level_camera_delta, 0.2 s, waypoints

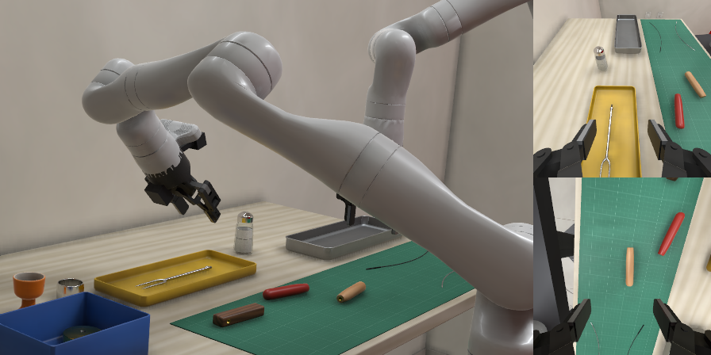R 219 359 1556, -1 100 0, -88 0 48, 81. L -99 361 1562, 42 71 57, 80 0 -60, 69. Camera 501, 1 18 98, 100 -7 0

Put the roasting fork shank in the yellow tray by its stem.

R501498500500500500505 L501497498500500500517
